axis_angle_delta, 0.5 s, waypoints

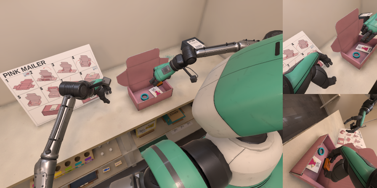R 523 -29 103, 44 -1 -90, 1 100 -1, 30, tips 15 22 124, 24 68 126, 6 66 124, -10 43 56, -22 42 51. L 509 250 162, -7 -24 -97, -94 34 -2, 40, tips 15 -20 124, 24 -74 125, 6 -74 125, -10 -41 66, -21 -39 60. Base. Camera 61 274 678, 58 -25 -77, -45 -89 -5

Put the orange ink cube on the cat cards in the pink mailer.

right position: 0.0 0.4 -0.9; rotation: 0.60 -0.48 0.64 0.7; gripper: 1.5; thumb: 0.2 1.7 -0.4; index: -0.2 -1.1 -0.3; middle: 0.0 -0.6 -0.2; ring: 0.0 0.0 0.0; little: 0.1 0.0 0.0
left position: 0.0 0.0 0.0; gripper: 4.0; thumb: 0.0 0.1 0.0; index: 0.0 0.0 0.0; middle: 0.0 0.0 0.0; ring: -0.1 0.0 0.0; little: 0.1 0.1 -0.1
base: 0.0 0.0 0.0
